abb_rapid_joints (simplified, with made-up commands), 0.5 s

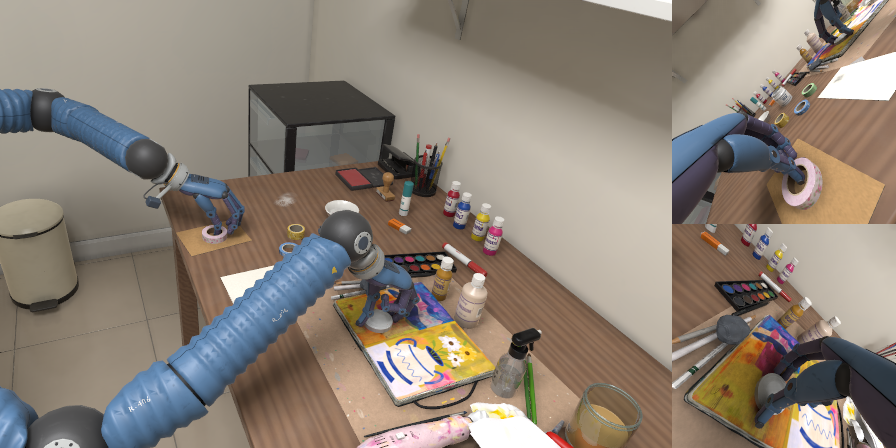R joints 73 30 -39 69 37 -77 24, 1012 -352 789, 0 0 -100, 100 -9 0, 55, tips 15 3 144, 24 73 142, 6 74 142, -9 33 65. L joints 84 38 -79 110 32 -66 63, 811 45 781, 28 -7 -96, -93 25 -29, 17, tips 15 -26 145, 22 -58 141, 6 -59 142, -10 -55 137. Torso joints 208. Camera 561 -952 1453, 41 74 -53, 90 -43 10
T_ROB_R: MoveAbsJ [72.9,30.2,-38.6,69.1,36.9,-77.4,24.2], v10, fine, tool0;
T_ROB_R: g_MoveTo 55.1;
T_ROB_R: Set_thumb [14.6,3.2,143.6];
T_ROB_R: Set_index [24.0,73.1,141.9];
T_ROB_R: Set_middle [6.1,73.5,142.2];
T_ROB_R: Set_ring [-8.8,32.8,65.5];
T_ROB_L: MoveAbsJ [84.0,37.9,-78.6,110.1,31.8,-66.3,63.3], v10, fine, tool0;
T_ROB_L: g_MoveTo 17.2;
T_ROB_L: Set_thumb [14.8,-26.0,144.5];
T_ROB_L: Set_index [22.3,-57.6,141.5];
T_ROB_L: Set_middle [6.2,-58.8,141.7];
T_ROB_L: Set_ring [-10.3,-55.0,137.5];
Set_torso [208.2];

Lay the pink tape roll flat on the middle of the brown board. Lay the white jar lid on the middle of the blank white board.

T_ROB_R: MoveAbsJ [74.5,30.5,-38.1,72.9,37.7,-81.7,24.9], v100, fine, tool0;
T_ROB_R: g_MoveTo 40.4;
T_ROB_R: Set_thumb [14.6,6.3,144.2];
T_ROB_R: Set_index [23.8,72.9,142.5];
T_ROB_R: Set_middle [6.0,71.9,141.9];
T_ROB_R: Set_ring [-8.8,32.7,64.8];
T_ROB_L: MoveAbsJ [88.0,39.4,-77.1,112.1,36.8,-68.6,61.7], v150, fine, tool0;
T_ROB_L: g_MoveTo 26.0;
T_ROB_L: Set_thumb [14.7,-19.2,144.3];
T_ROB_L: Set_index [23.3,-63.6,141.5];
T_ROB_L: Set_middle [6.2,-63.8,141.7];
T_ROB_L: Set_ring [-10.3,-65.0,137.5];
Set_torso [206.8];
